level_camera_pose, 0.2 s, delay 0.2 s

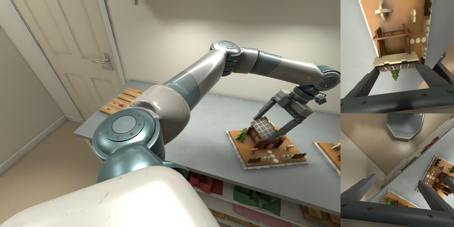R 517 304 87, 0 100 0, -36 0 93, 128. L 424 480 419, -34 94 -3, 10 0 -99, 110. Base. Head 69 43. Camera 604, 0 68 73, 100 0 0
R629576272500600500464500593128 L606620355466594497510500401110 B500500500 E500500

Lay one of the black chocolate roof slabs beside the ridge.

L606623355466594497510501401105
